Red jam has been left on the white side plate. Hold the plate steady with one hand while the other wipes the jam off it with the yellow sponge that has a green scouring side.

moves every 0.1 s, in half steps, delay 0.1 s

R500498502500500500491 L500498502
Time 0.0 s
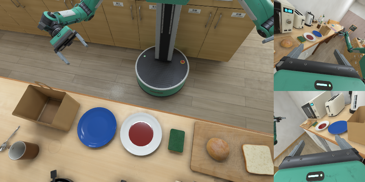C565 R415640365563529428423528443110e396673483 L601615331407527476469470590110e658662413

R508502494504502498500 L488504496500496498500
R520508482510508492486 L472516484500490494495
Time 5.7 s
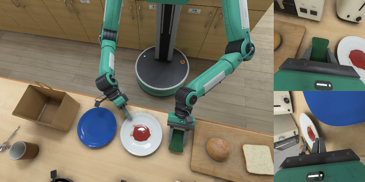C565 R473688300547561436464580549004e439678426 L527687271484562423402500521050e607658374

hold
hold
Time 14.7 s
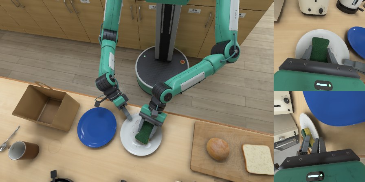C565 R473688300547560436464580549004e439678426 L492685279462562432413500549050e589656371

L490500476
L476500482
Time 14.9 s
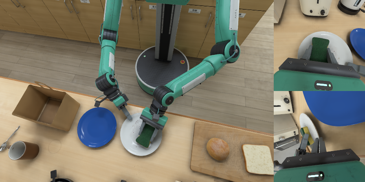C565 R473688300547560436465580549004e439678426 L492686276462562432413500549050e587655370

L464500494
L456500508
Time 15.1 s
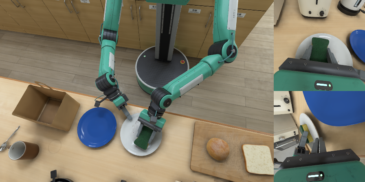C565 R473688300547560436465580549004e439678426 L489686274462562432413500549050e585654369

L460500520
L468500528
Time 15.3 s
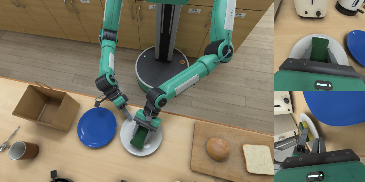C565 R473688300547560436465580549004e439678426 L483686276462562431413500549050e579654370

L478500534
L488500538
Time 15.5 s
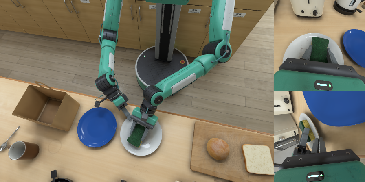C565 R473688300547560436465580549004e439678426 L481686279462562431413500549050e578655370

L504502534
L518502528
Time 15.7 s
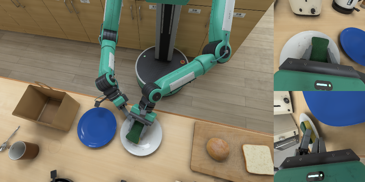C565 R473688300547560436465580549004e439678426 L481686283462562431413500549050e580656371

L530502518
L540502508
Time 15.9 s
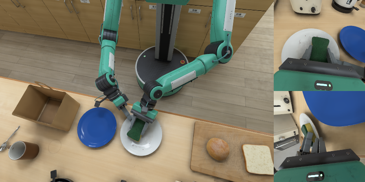C565 R473688300547560436465580549004e439678426 L484686285462562431413500549050e584658372

L544500496
L544502484
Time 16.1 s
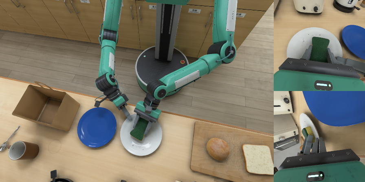C565 R473688300547560435465580549004e439678426 L488686284462562431413500549050e588658372

L538502474
L530502466
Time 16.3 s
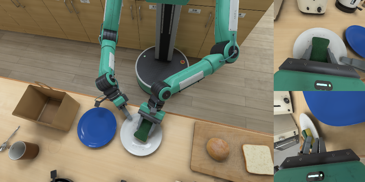C565 R473688300547561436464580549004e439678426 L492686281462562431413500549050e590657371

L516502464
L500500466
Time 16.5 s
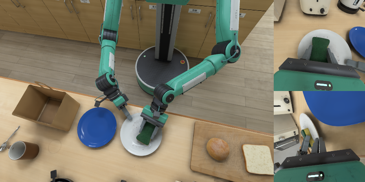C565 R473688300547561436464580549004e439678426 L494686277462562432413500549050e589656371

L482500474
L468500482
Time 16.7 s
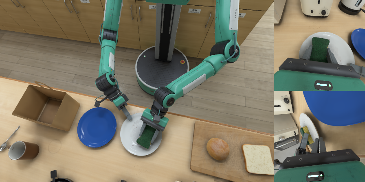C565 R473688300547561436464580549004e439678426 L493686275462562432413500549050e588655370

L458500496
L454502511
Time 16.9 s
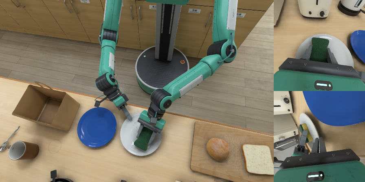C565 R473688300547561436465580549004e439678426 L487686273462562432413500549050e581653369

L466502520
L482496524
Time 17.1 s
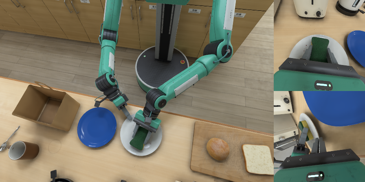C565 R473688300547560436465580549004e439678426 L484686275462562431413500548050e578653370

L494478518
L506456508
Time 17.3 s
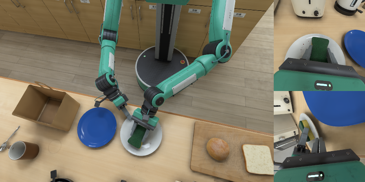C565 R473688300547560436465580549004e439678426 L483684277462562431413500549050e579654370

L536440500500494500500
L566440493500486500500
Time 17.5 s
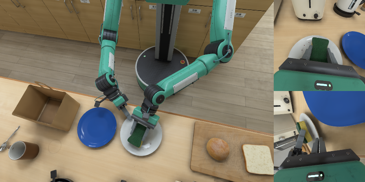C565 R473688300547560436465580549004e439678426 L486678277463562431412500547049e582652369

L590460489500482500500
L602482487500482500500
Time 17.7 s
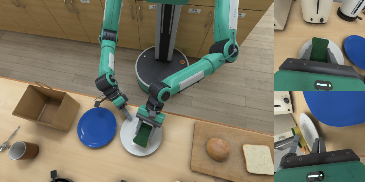C565 R473688300547560436465580549004e439678426 L495673275468562428409500541049e589652368

L602498487500484500500e564502503
L594498489500484500500e556500503
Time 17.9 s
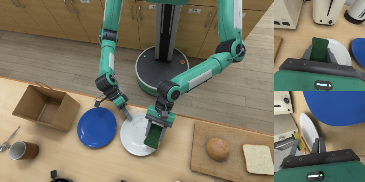C565 R473688300547560436465580549004e439678426 L507673274473562427406500535049e596652369

L576498493500486500500e542502506
L558498495500488500500
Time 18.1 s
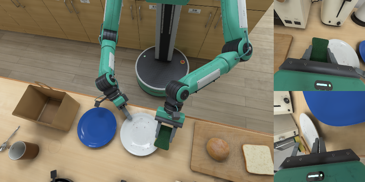C565 R473688300547560436465580549004e439678426 L516673273477562425405500530049e602653369

L532498498
hold
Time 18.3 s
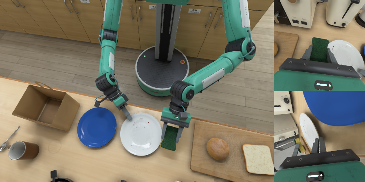C565 R473688300547561436465580549004e439678426 L520673272479562425404500527049e604653370

hold
hold
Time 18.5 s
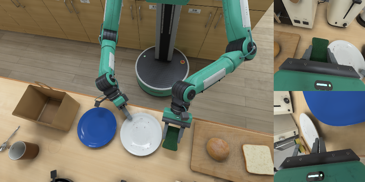C565 R473688300547560436465580549004e439678426 L520673272479562425404500527049e604653370

L500498502
L508504502500498500500
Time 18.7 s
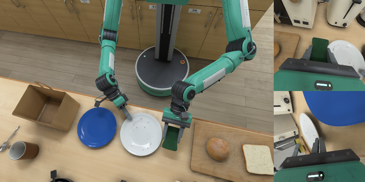C565 R473688300547560436465580549004e439678426 L520673272479562425404500527049e604653370

L522512500
L530524498500496500500
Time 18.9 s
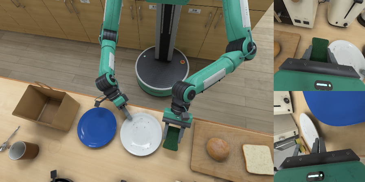C565 R473688300547560436465580549004e439678426 L522675272480562425403500526049e606653371

L534538498500494500500
L526544500500494500500
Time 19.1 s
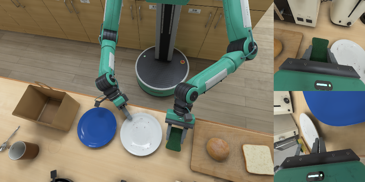C565 R473688300547561436465580549004e439678426 L525679271481563424403500524049e607655372

L516542500500494500500
L506530500
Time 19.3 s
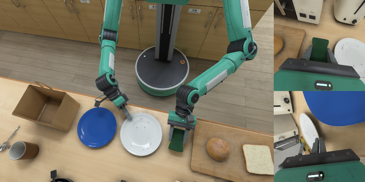C565 R473688300547561436465580549004e439678426 L527684271483563424402500522049e608657373

L500518502
L500508504
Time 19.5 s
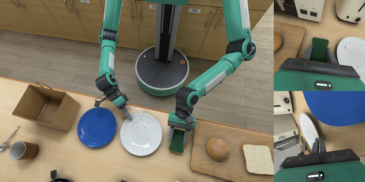C565 R473688300547560436465580549004e439678426 L528686271483563424402500521049e607657374

hold
hold
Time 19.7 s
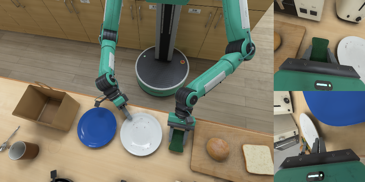C565 R473688300547560436465580549004e439678426 L528687271483562424402500521050e607658374

hold
R500500502502500502511 L500500502500500500535
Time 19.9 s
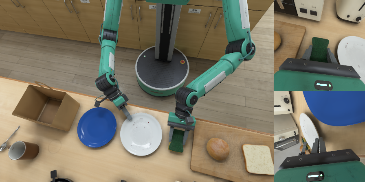C565 R473688300547560436465580549004e439678426 L528687271483562424402500521050e607658374

hold
hold
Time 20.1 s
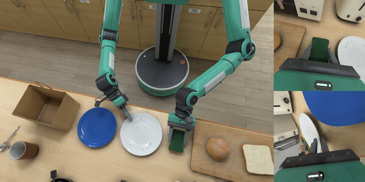C565 R473688300547561436464579549015e439678426 L528687271483563424402500521064e607658374

R500496502
hold
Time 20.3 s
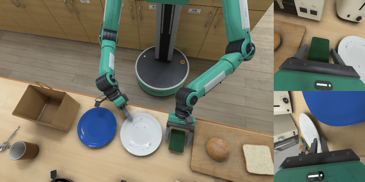C565 R473688300546561436464579550015e439678426 L528687271483563424402500521085e607658374

hold
R496494506 L500486506
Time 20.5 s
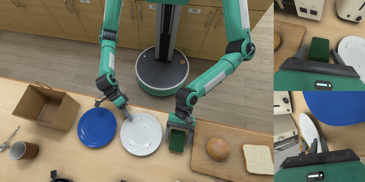C565 R473688300546562436464579550015e439678426 L528687271483563424402500521085e607658374

R490486514 L502470512
R482472528 L506450522
